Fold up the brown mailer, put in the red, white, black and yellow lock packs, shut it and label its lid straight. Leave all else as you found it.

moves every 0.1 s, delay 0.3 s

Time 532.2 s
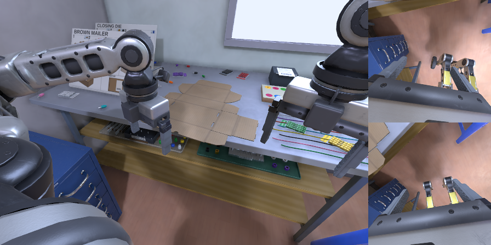C537 R552559302500600500575500434110e594515245 L478575328500600500576500435110e407533319 E541537

hold
R500497500 L500497500
R500491500e500491500 L500491500e500491500
R500482500e500482500 L500483500e500482500
R500476500e500477500 L500477500e500478500
R500474500e499477500 L500474500e501479501
R500478500e500479500 L500477500e501480501
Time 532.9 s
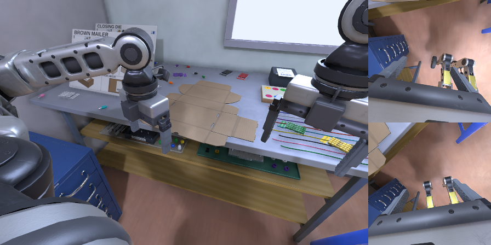C537 R552558302500600500575500434110e594515245 L478574328500600500576500435110e407533319 E541537

R500480500e500480500 L500480500e500480500
R500484500e501482500 L500484500e499480499
R500490500e501486500 L500490500e499483499
hold
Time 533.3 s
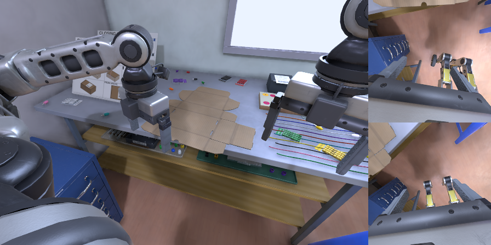C537 R552557302500600500576500434110e594514245 L478573328500600500576500435110e407533319 E541537

L500500500
hold
hold
hold
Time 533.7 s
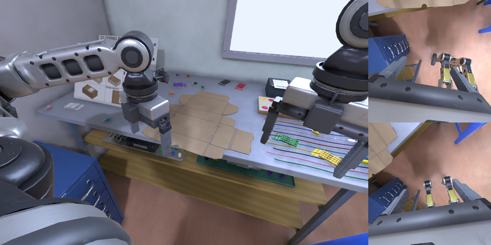C537 R552560302500600500576500434110e594515245 L478575328500600500576500435110e407533319 E541537

B500500504
B499500513
B498500525
R499500500 L499500500 B496500538
B495500549
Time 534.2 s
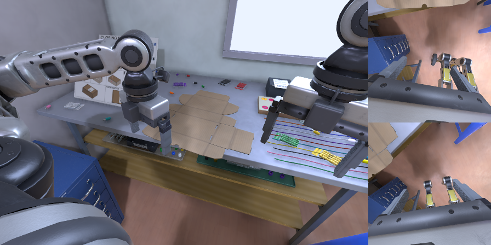C537 R552559302500600500576500434110e593515245 L478575328500600500576500435110e406533318 E541537

R498500500 B494500558
L499500500 B494499566
B494499572
B494500575
